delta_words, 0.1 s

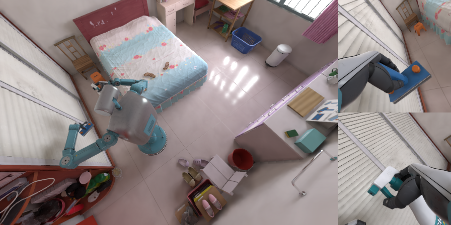R -796 1045 735, -55 1 -84, -83 -9 55, 41, tips 15 11 124, 20 71 125, 4 64 126. L -919 1178 373, 0 100 0, 83 0 -56, 21, tips 15 -26 124, 22 -63 125, 4 -62 125. Base. Camera 2123, -4 91 40, 100 4 0

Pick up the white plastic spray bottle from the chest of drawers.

R left 17 up 4 near 3 cw 9 close 15t502508500i501494499m500500500 L right 14 down 41 away 6 tipaway 0 close 15t504467487i499517493m501514493
